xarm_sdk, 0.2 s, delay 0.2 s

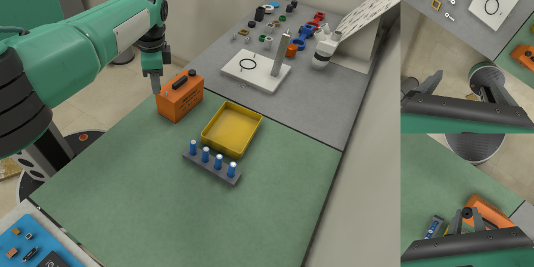R 478 -1 138, -1 0 -100, -31 95 0, 23. L 479 403 304, 0 0 -100, 0 -100 0, 110. Camera 686 -494 582, -10 62 -78, 98 19 3
right.set_servo_cartesian([477.8, -1.0, 138.4, -180.0, -0.6, -161.8])
right.set_gripper_position(181)
left.set_servo_cartesian([479.2, 403.3, 304.5, 179.8, 0.1, 0.0])
left.set_gripper_position(850)

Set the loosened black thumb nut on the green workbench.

right.set_servo_cartesian([445.8, -28.9, 108.7, -179.5, -0.2, -207.8])
right.set_gripper_position(107)
left.set_servo_cartesian([478.8, 403.5, 304.5, 179.8, 0.1, 0.0])
